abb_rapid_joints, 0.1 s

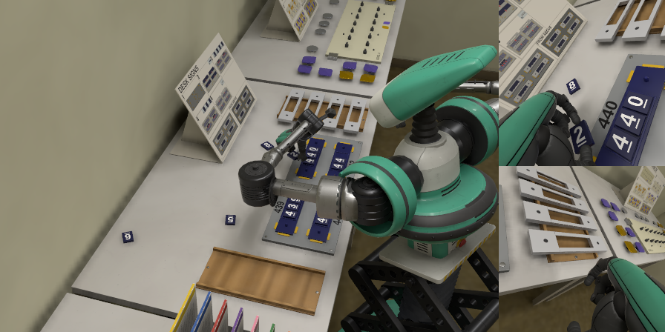R joints 87 107 -83 134 58 -56 54, 427 -399 836, -1 -1 -100, 97 -25 -1, 37, tips 15 11 113, 15 82 114, 6 44 74, -10 40 66, -21 39 60. L joints 94 28 -87 106 50 -77 77, 534 -20 824, -7 -7 -100, -99 10 6, 21, tips 17 -22 107, 17 -70 108, 7 -45 63, -10 -43 56, -22 -42 51. Torso joints 160. Base. Camera -510 1179 2023, 57 -54 -62, -69 -73 0
T_ROB_R: MoveAbsJ [87.3,107.2,-83.0,134.1,57.9,-55.5,53.6], vmax, fine, tool0;
T_ROB_R: g_MoveTo 36.9;
T_ROB_R: Set_thumb [14.8,11.0,112.9];
T_ROB_R: Set_index [14.8,82.3,114.2];
T_ROB_R: Set_middle [6.3,43.5,74.0];
T_ROB_R: Set_ring [-10.1,40.4,65.9];
T_ROB_R: Set_little [-21.2,38.8,60.0];
T_ROB_L: MoveAbsJ [94.1,28.3,-87.2,106.1,50.2,-77.2,76.9], vmax, fine, tool0;
T_ROB_L: g_MoveTo 20.7;
T_ROB_L: Set_thumb [17.3,-22.0,106.8];
T_ROB_L: Set_index [16.8,-70.2,108.2];
T_ROB_L: Set_middle [6.5,-45.2,62.6];
T_ROB_L: Set_ring [-9.9,-43.0,55.6];
T_ROB_L: Set_little [-21.9,-41.9,51.1];
Set_torso [159.8];
Set_base [0.0,0.0,0.0];

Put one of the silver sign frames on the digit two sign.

T_ROB_R: MoveAbsJ [87.1,107.0,-83.3,134.0,57.5,-55.3,53.8], vmax, fine, tool0;
T_ROB_R: g_MoveTo 36.7;
T_ROB_R: Set_thumb [14.7,11.0,112.9];
T_ROB_R: Set_index [14.9,82.3,114.3];
T_ROB_R: Set_middle [6.3,43.6,73.8];
T_ROB_R: Set_ring [-10.1,40.4,65.2];
T_ROB_R: Set_little [-20.9,38.7,60.1];
T_ROB_L: MoveAbsJ [93.6,18.2,-87.5,100.9,49.7,-76.9,77.3], vmax, fine, tool0;
T_ROB_L: g_MoveTo 5.2;
T_ROB_L: Set_thumb [16.6,-29.7,104.3];
T_ROB_L: Set_index [18.0,-61.3,105.1];
T_ROB_L: Set_middle [6.5,-44.4,63.1];
T_ROB_L: Set_ring [-10.0,-43.3,55.4];
T_ROB_L: Set_little [-21.4,-41.4,51.4];
Set_torso [161.2];
